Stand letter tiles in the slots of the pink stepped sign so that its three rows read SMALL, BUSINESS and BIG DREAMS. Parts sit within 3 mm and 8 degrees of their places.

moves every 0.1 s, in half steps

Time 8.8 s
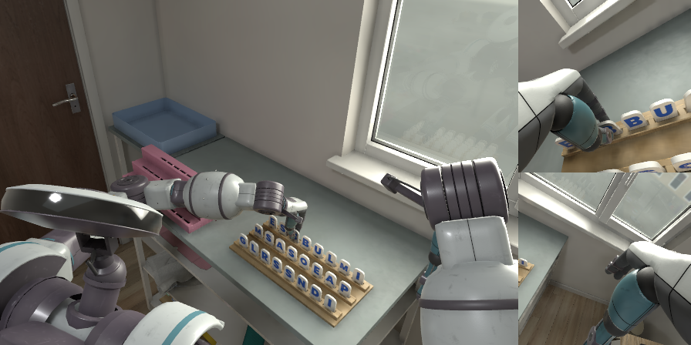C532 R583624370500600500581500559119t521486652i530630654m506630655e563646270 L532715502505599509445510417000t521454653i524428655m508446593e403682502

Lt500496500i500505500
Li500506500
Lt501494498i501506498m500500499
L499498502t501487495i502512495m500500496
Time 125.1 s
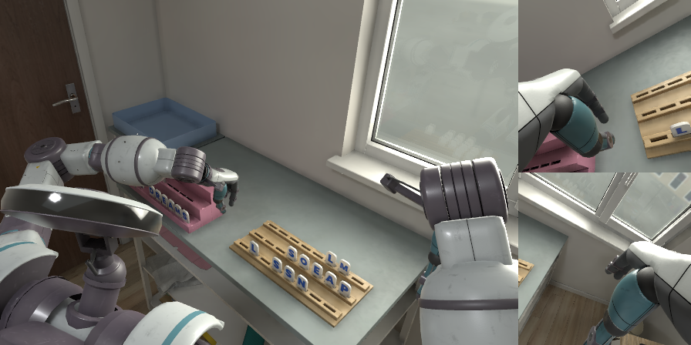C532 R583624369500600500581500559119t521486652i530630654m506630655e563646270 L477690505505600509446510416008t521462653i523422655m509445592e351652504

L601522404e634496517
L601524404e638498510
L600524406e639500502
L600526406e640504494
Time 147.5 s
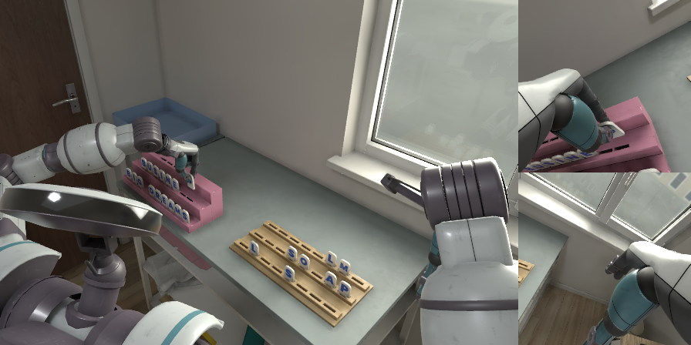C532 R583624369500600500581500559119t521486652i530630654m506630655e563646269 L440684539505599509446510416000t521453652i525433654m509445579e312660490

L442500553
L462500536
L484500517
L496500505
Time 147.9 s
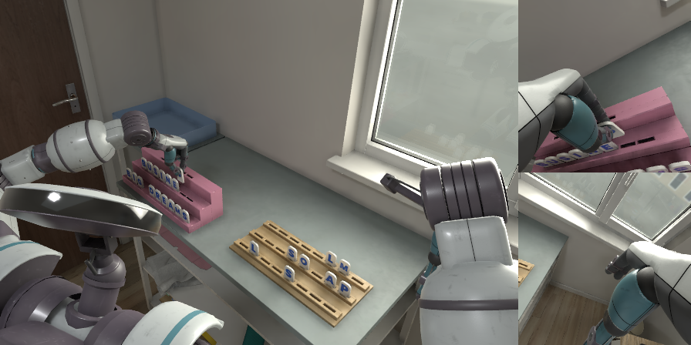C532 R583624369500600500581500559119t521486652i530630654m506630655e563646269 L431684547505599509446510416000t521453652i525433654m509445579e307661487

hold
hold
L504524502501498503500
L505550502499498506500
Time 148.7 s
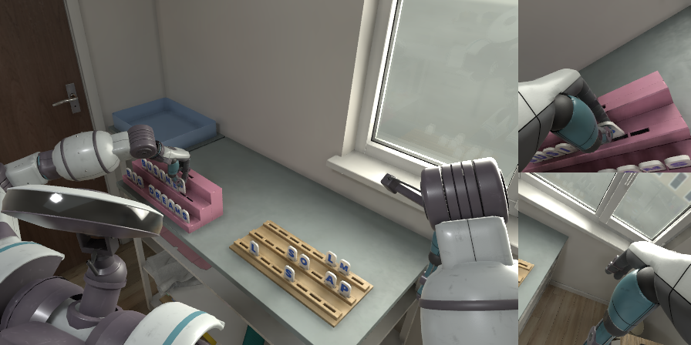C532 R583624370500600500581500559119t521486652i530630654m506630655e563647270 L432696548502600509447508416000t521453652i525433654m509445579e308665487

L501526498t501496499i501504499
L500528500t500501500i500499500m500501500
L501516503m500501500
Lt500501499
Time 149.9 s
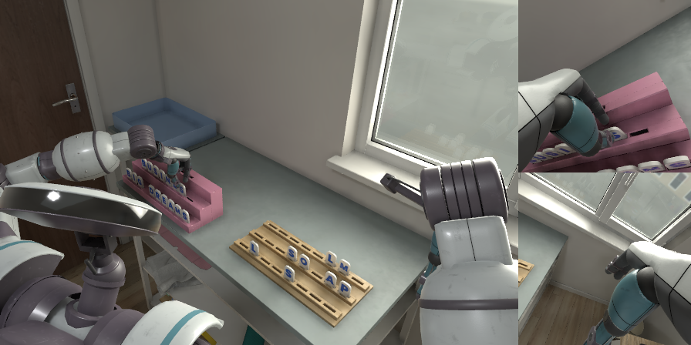C532 R583623369500600500581500559119t521486652i530630654m506630655e563646269 L432694547502600509447509416005t521460653i524424655m509446585e308664487

L562452457t501501500m500499505e550472531
L592472440m500500503e567478540
L611486426m500500503e588484547
L616492420500502500500e596490546
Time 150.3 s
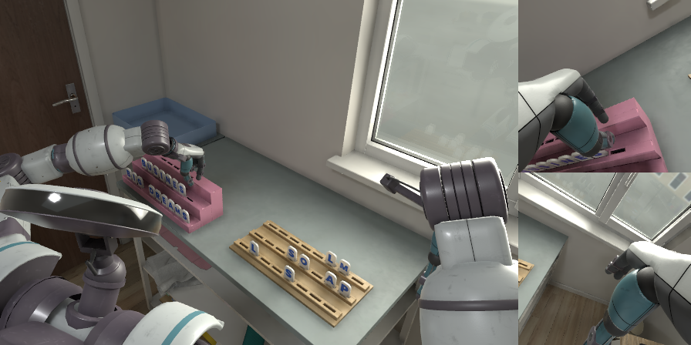C532 R583623369500600500581500559119t521486652i530630654m506630655e563647270 L449687536502600509447509416007t521461653i523422655m509446591e321660495

L616502420m500500502e605492544
L616508420499502497500e610492539
L616518420e616498535
L615526421e615506531
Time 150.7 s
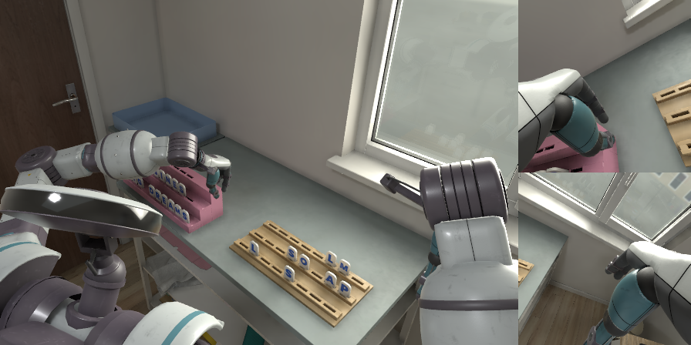C532 R583623369500600500581500559119t521486652i530630654m506630655e563647270 L472688519503600509446509416007t522461653i523422655m509446592e343659503

L615532421e624510526
L615532421501500498500e625508519
L615532421e628506512
L612534422501502498500e627510505
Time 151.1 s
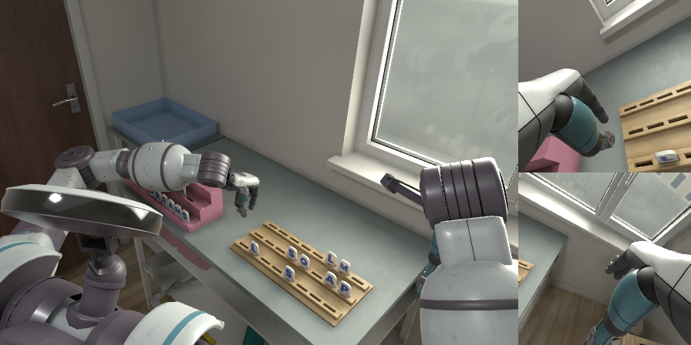C532 R583624370500600500581500559119t521486652i530630654m506630655e563647270 L496695503504600509447510416007t522461653i523422655m509446593e369660507

L612536422e630514498
L610538424e628518491
L603536429e617516486
L591532437e601514483
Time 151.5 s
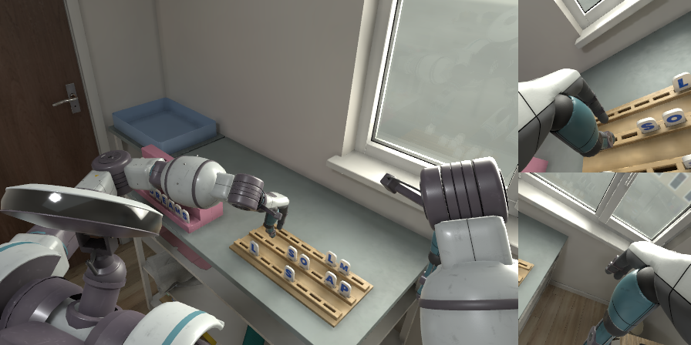C532 R583624369500600500581500559119t521486652i530630654m506630655e563647270 L518702488504600509446510416007t522461653i523422655m509446593e395663505

L566522453499500497500e574510484
L544514469
L519506486
L505502498501502498500
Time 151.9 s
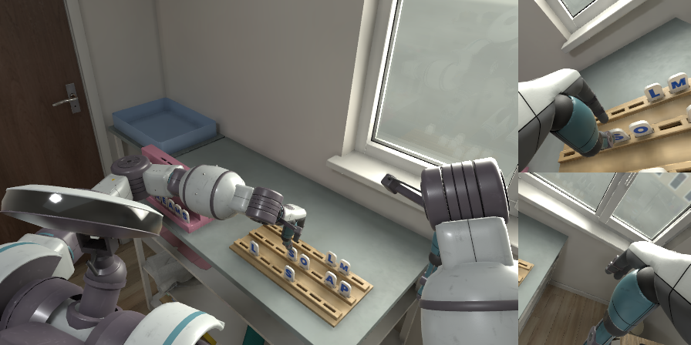C532 R583624369500600500581500559119t521486652i530630654m506630655e563647270 L529706480505600508446510416007t522461653i523422655m509446593e407665502

hold
hold
L500520500
L500540500t500499500
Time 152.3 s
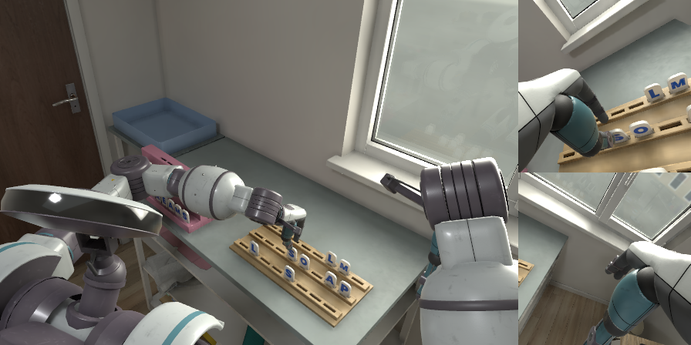C532 R583623369500600500581500559119t521486652i530630654m506630655e563647270 L529707481506599509445510417007t522461653i523422655m509446593e406666503

L500548500t500496500i501504500
L500538500e498516499
L500522500t500496500
Lt500497500i500504500
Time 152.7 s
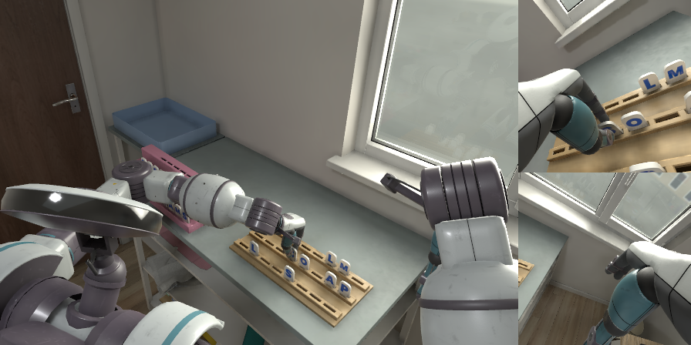C532 R583624370500600500581500559119t521486652i530630654m506630655e563647270 L529715481506599509445510417001t522457653i524426655m509446593e406670502

Lt500497500
Lt500497500i500504500
Lt499497500i500504500
L500496500t499497500i500504500
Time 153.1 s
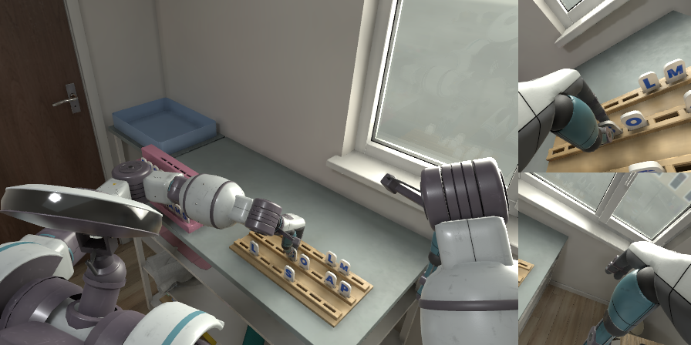C532 R583624369500600500581500559119t521486652i530630654m506630655e563647270 L529715481506599509445510417000t522454653i524430655m509446593e406670502

L500482500t500499499i500502499
L500462500t501492497i501508497m500500498
L499432502t502486495i502513495m500501496e502462501
L494410504t502484494i503515494e500448500
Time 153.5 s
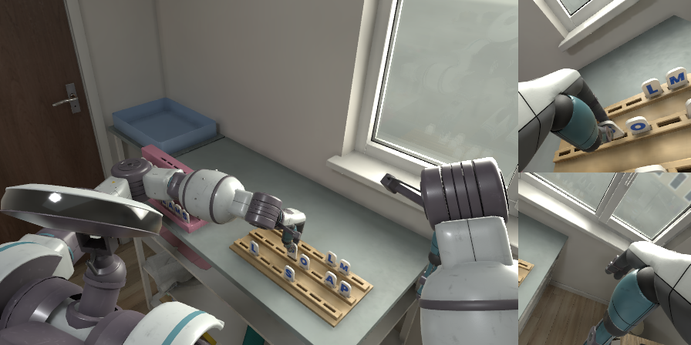C532 R583624369500600500581500559119t521486652i530630654m506630655e563647270 L529708481506599509445510417000t522453652i525432654m509446591e406666502

L478406515m500500496e481446505
L455418528t502485495m500500496e454458510
L423440551m500500496e414472517
L399454567m500500496e387486518
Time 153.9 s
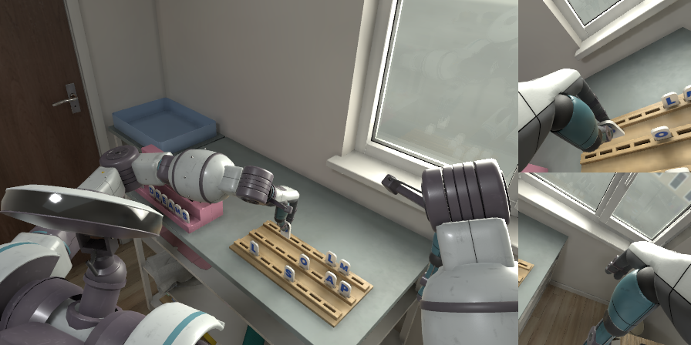C532 R583624369500600500581500559119t521486652i530630654m506630655e563647270 L520691486506599509445511417000t522452652i525432654m509446586e397657505

L384464576e369492515
L382470575m500500496e365498509
L384470576e367498501
L384474576e372498492
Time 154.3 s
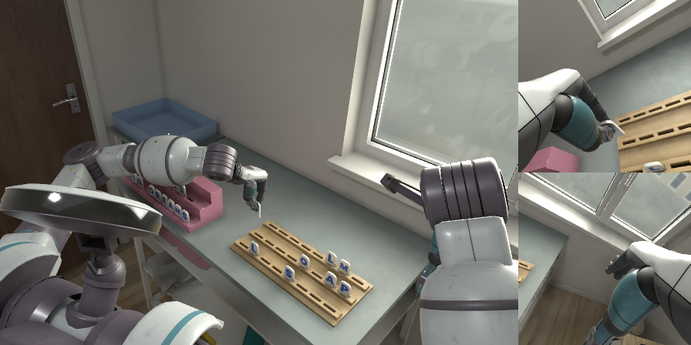C532 R583624369500600500581500559119t521486652i530630654m506630655e563647270 L497684502506599509445511417000t522452652i525432654m509446581e370657507

L383474578m500499498e371498485
L383476578500498500500e372500479
L381482577e377504472
L381488577m500499499e384508467
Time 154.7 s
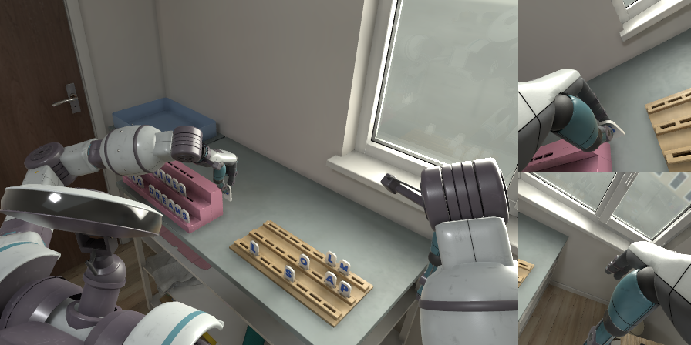C532 R583624369500600500581500559119t521486652i530630654m506630655e563647270 L473679517506599509446511417000t522452652i525432654m509445579e343657503

L383500578e386512461
L384514576e390518456
L393522569e399522456
L406522560e417520460
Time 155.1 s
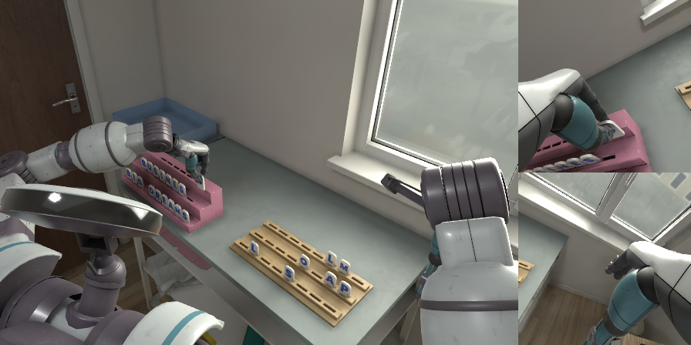C532 R583623369500600500581500559119t521486652i530630654m506630655e563647270 L449681533506599509446511417000t522452652i525432654m509444579e320660494

Re498496499 L432520545e444512469
L456512531
L480506515
hold
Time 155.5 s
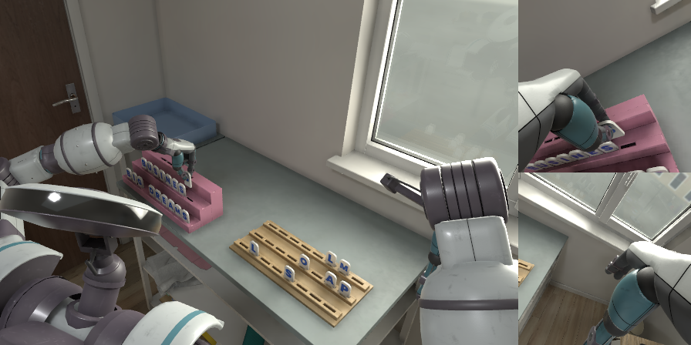C532 R583624369500600500581500559119t521486652i530630654m506630655e563646269 L438684540506599509446510417000t522452652i525432654m509444579e312662490

hold
hold
L501524498502498501500
L501548498504498500500
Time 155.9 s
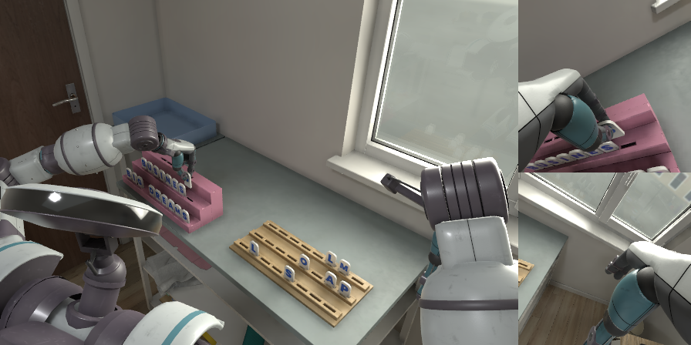C532 R583624369500600500581500559119t521486652i530630654m506630655e563646269 L439685540505599509446511416000t522452652i525432654m509444579e312663490

L501564498t503485495
L500556500
L500546500
L500534500t502489496i501511496e495508496
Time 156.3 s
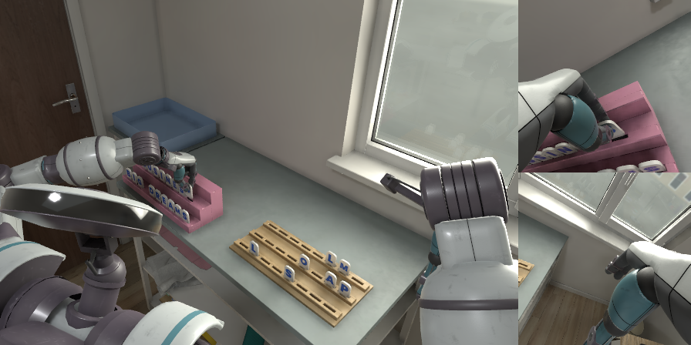C532 R583624370500600500581500559119t521486652i530630654m506630655e563646269 L439697540505599511447512416000t522452652i525432654m509444579e310668489

L500528500t500496499i500504499e493504497
L500524500t500501500i500499500
L500518500
Lt500501500
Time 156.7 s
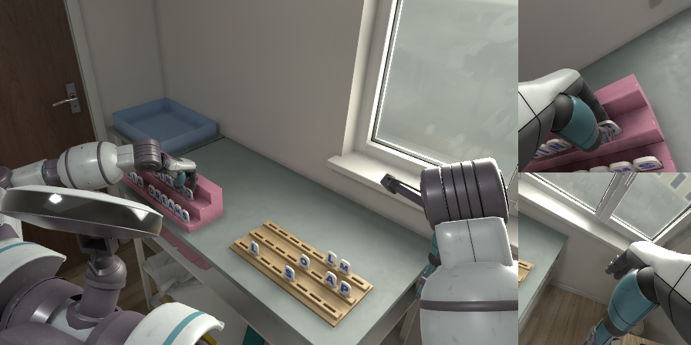C532 R583624369500600500581500559119t521486652i530630654m506630655e563647270 L439702540505599511447512416000t522453653i525430655m509444579e310669488

Li500499500
Lt501503500i500497500
hold
L500496500m500500501
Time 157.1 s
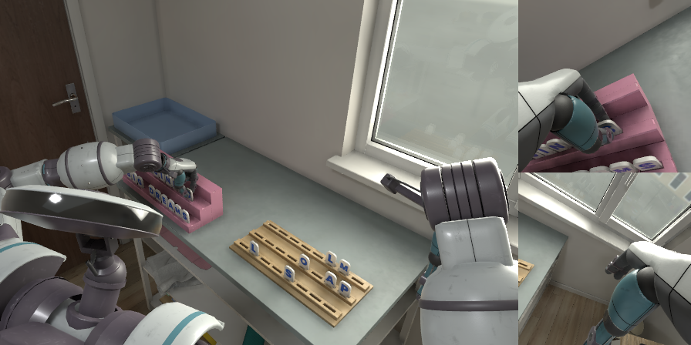C532 R583624369500600500581500559119t521486652i530630654m506630655e563647270 L439702540505599511447512416000t522456653i525428654m509444579e310669488

L500478500t499502500i499498500m500501506
L503456497t499503500i499497500m500502509
L511440490t499504500i499496500m500502509
L526438476t499504501m500500506
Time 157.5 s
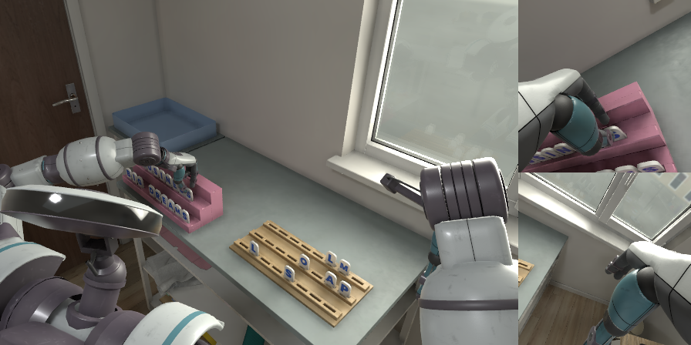C532 R583623369500600500581500559119t521486652i530630654m506630655e563647270 L439696539506599511447512416002t522459653i524425654m509446586e311667489

L554456452m499498504e547476527
L580474426500502500500i499499500m500500503e567480536
L598492410m500500503e588486543
L603500405499500502500m500500502e600492546
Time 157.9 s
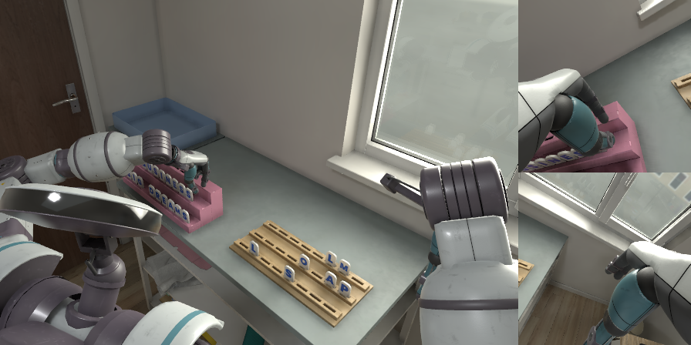C532 R583623369500600500581500559119t521486652i530630654m506630655e563646269 L454688526506599511446513417007t521462654i523422654m509446592e323663496

L605510404e609496545
L603516405e616496540
L603520405498502499500e621500533
L603520405498502499500e628500527
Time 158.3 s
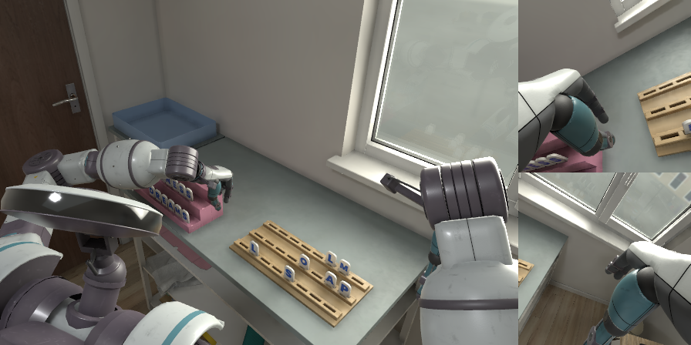C532 R583623370500600500581500559119t521486652i530630654m506630655e563646270 L475690506506599510446512416008t521462654i523422654m509446593e346662504

L603526405e635504522
L603528405e638504514
L603530405e639504506
L602530407e641508498
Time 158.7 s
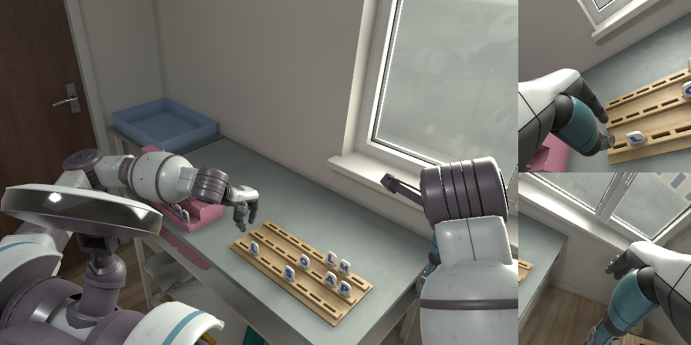C532 R583624370500600500581500559119t521486652i530630654m506630655e563646270 L496696487506599510446511417008t521462654i523422654m509446593e374663507

L600532406497500501500e639510491
L599532408e639512482
L592530414e626512476
L581528424e610514474
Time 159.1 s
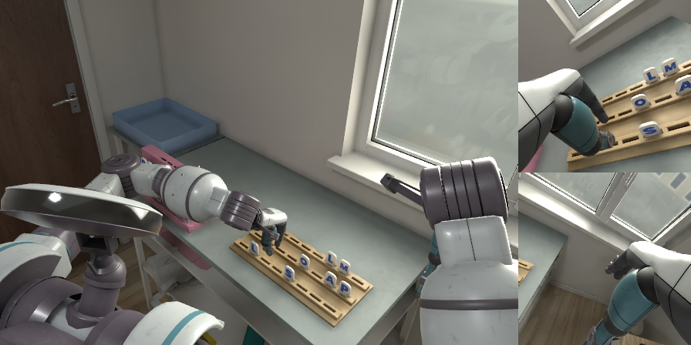C532 R583624369500600500581500559119t521486652i530630654m506630655e563646270 L514702470505600509446510416008t521462654i523422654m509446593e402665503

L559522445e577510479
L538514464
L518506484
hold
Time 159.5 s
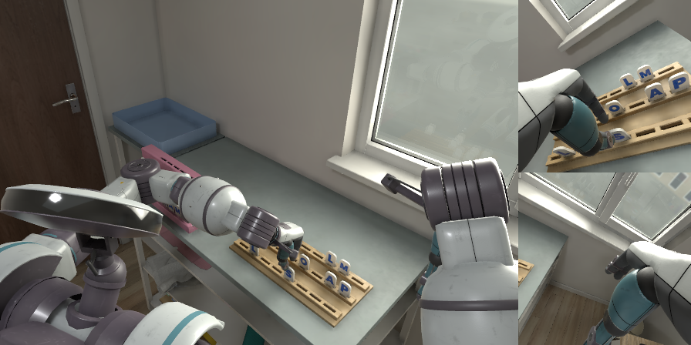C532 R583624369500600500581500559119t521486652i530630654m506630655e563646270 L525706459505599509446510417008t521462654i523422654m509446593e415666500

hold
hold
L500520500
L501540498t500497500
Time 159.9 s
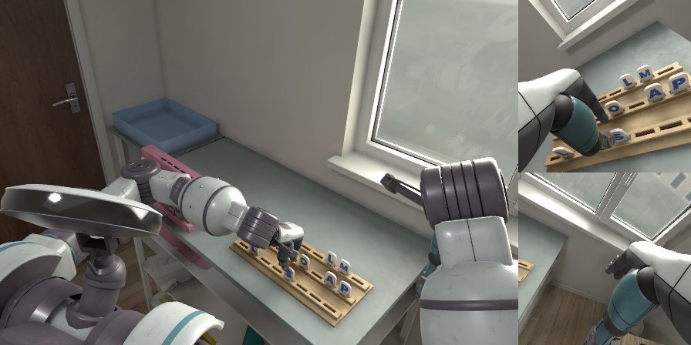C532 R583624369500600500581500559119t521486652i530630654m506630655e563646270 L525707459505599509446510417008t521462654i523422654m509446593e414667500

L500546500t500494500i500503501
L500536500t500494500
L500522500t500494500i500505500
Lt500494500i501507500
